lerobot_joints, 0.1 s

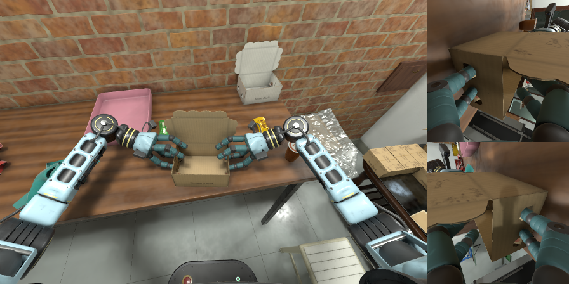R joints 21 29 -24 96 -85 80 -70, 443 -52 68, -10 89 -44, 4 -44 -90, 58, tips 19 -38 131, 19 36 132, -19 42 131, -19 -38 131. L joints 26 35 -26 89 -77 85 -77, 450 100 69, -16 -88 -44, -7 -44 90, 58, tips 19 38 131, 19 -37 131, -19 -41 131, -19 38 131. Torso joints 633. Base. Head -2 52. Camera 128 -2 546, 62 -2 -79, -3 -100 0
{"right_j1.pos": 21.0, "right_j2.pos": 29.1, "right_j3.pos": -24.2, "right_j4.pos": 95.7, "right_j5.pos": -84.9, "right_j6.pos": 79.8, "right_j7.pos": -70.0, "right_grip.pos": 52, "right_thumb_x.pos": 18.6, "right_thumb_y.pos": -37.7, "right_thumb_z.pos": 131.2, "right_index_x.pos": 18.6, "right_index_y.pos": 36.2, "right_index_z.pos": 131.7, "right_middle_x.pos": -18.6, "right_middle_y.pos": 41.9, "right_middle_z.pos": 131.2, "right_ring_x.pos": -18.6, "right_ring_y.pos": -37.7, "right_ring_z.pos": 131.3, "left_j1.pos": 25.5, "left_j2.pos": 34.8, "left_j3.pos": -25.5, "left_j4.pos": 88.9, "left_j5.pos": -76.5, "left_j6.pos": 85.1, "left_j7.pos": -77.4, "left_grip.pos": 52, "left_thumb_x.pos": 18.6, "left_thumb_y.pos": 37.9, "left_thumb_z.pos": 131.0, "left_index_x.pos": 18.6, "left_index_y.pos": -36.8, "left_index_z.pos": 131.5, "left_middle_x.pos": -18.6, "left_middle_y.pos": -40.6, "left_middle_z.pos": 131.1, "left_ring_x.pos": -18.6, "left_ring_y.pos": 37.6, "left_ring_z.pos": 130.8, "t1.pos": 632.6, "forward.pos": 0.0, "left.pos": 0.0, "turn_left.pos": 0.0, "pan.pos": -2.0, "tilt.pos": 51.6}

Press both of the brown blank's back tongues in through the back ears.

{"right_j1.pos": 15.5, "right_j2.pos": 30.1, "right_j3.pos": -21.1, "right_j4.pos": 100.6, "right_j5.pos": -86.6, "right_j6.pos": 74.6, "right_j7.pos": -67.5, "right_grip.pos": 55, "right_thumb_x.pos": 18.6, "right_thumb_y.pos": -38.0, "right_thumb_z.pos": 131.2, "right_index_x.pos": 18.6, "right_index_y.pos": 39.5, "right_index_z.pos": 131.6, "right_middle_x.pos": -18.6, "right_middle_y.pos": 27.2, "right_middle_z.pos": 131.0, "right_ring_x.pos": -18.6, "right_ring_y.pos": -38.1, "right_ring_z.pos": 131.3, "left_j1.pos": 21.7, "left_j2.pos": 36.0, "left_j3.pos": -23.5, "left_j4.pos": 92.0, "left_j5.pos": -76.6, "left_j6.pos": 80.7, "left_j7.pos": -75.8, "left_grip.pos": 51, "left_thumb_x.pos": 18.6, "left_thumb_y.pos": 38.0, "left_thumb_z.pos": 131.0, "left_index_x.pos": 18.6, "left_index_y.pos": -35.7, "left_index_z.pos": 131.2, "left_middle_x.pos": -18.6, "left_middle_y.pos": -30.8, "left_middle_z.pos": 131.5, "left_ring_x.pos": -18.6, "left_ring_y.pos": 37.6, "left_ring_z.pos": 131.1, "t1.pos": 632.7, "forward.pos": 0.0, "left.pos": 0.0, "turn_left.pos": 0.0, "pan.pos": -2.0, "tilt.pos": 51.6}
